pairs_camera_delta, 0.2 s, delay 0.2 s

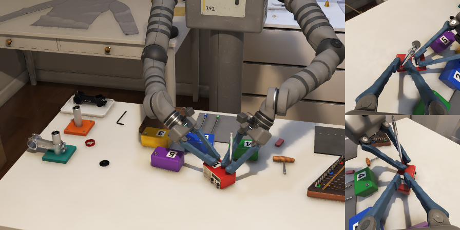R 131 141 1526, 71 69 -10, -55 46 -70, 9. L 175 159 1491, -56 80 21, -39 -48 79, 15. Camera 1002, -4 -85 -53

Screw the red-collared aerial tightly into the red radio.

R: position x=+1 y=+11 z=+7 rotation rx=+0.4 ry=-0.2 rz=+0.5 grip=+1 | L: position x=+16 y=-3 z=+5 rotation rx=+0.4 ry=-0.2 rz=+0.1
